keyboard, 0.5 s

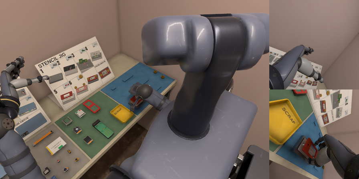R 28 777 732, 33 86 39, -76 0 65, 32, tips 16 15 125, 15 79 125, 6 45 62, -10 42 56, -22 42 51. L -355 383 492, 49 9 87, 82 29 -49, 96, tips 15 12 123, 21 -106 124, 4 -106 125, -13 -107 122, -28 -104 102. Base. Camera 824, 0 70 71, 100 0 0

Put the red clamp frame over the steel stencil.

R> f6 x15
